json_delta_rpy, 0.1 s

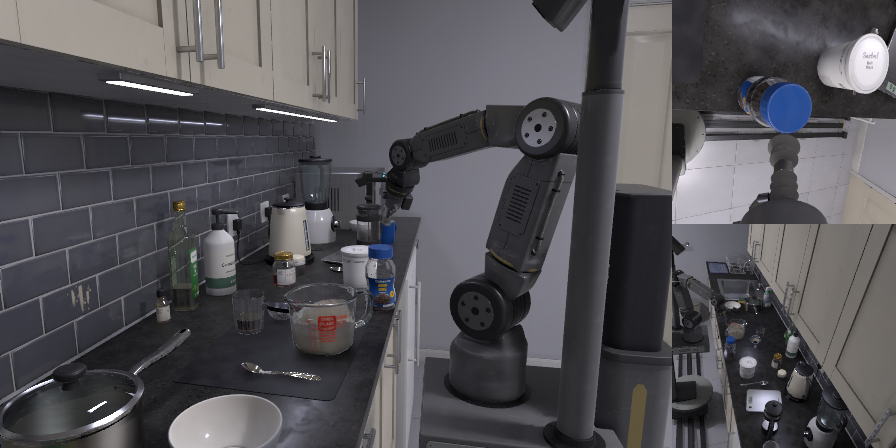R 288 -269 237, 31 -37 -88, 34 -82 46, 40. Base. Camera 160 895 442, 21 -96 -17, -98 -21 -1

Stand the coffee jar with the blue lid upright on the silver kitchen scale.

{"arm": {"position": {"x": -1.1, "y": -1.8, "z": -0.4}}}
